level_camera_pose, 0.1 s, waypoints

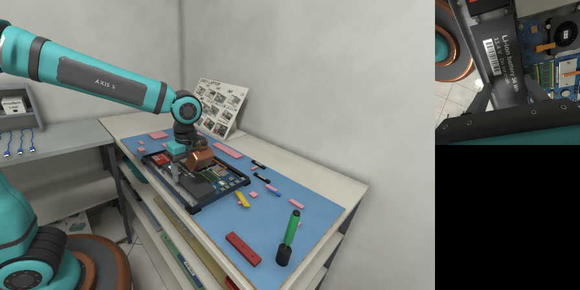R -84 371 545, 0 100 0, 76 0 65, 70. Camera 431, 2 43 90, 100 -5 0
R479593386500600500576500565070

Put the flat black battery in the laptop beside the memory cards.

R479595386501600500576500565066
